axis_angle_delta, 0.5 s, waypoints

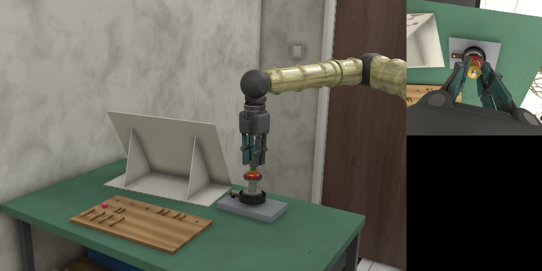R 504 -493 169, -2 -1 -100, -74 67 0, 25. Base. Camera 602 862 614, 4 -96 -27, -100 -4 0

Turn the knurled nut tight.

position: 0.1 0.1 -0.1; rotation: 0.01 0.00 -1.00 60.3; gripper: 1.9
base: 0.0 0.0 0.0
